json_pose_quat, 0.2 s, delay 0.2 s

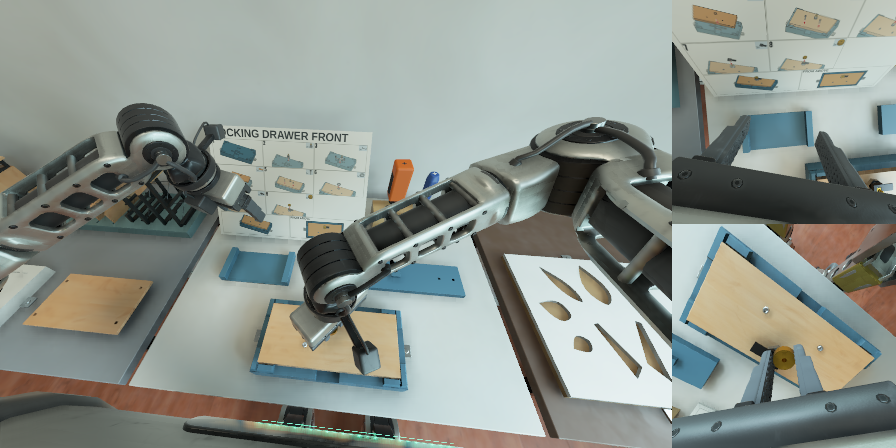R 239 26 108, 0 0 -100, -75 66 1, 25. L 426 234 197, 33 -10 -94, -29 -96 0, 80. Base. Camera 117 7 533, 65 6 -76, 9 -100 0
{"right": {"position": [0.239, 0.026, 0.108], "rotation": [0.001, 0.410, -0.912, -0.003], "gripper": 0.025}, "left": {"position": [0.426, 0.234, 0.197], "rotation": [0.026, 0.974, -0.144, 0.173], "gripper": 0.080}, "base": [0.000, 0.000, 0.000]}

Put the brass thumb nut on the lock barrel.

{"right": {"position": [0.265, 0.043, 0.112], "rotation": [-0.002, 0.655, -0.755, -0.001], "gripper": 0.000}}
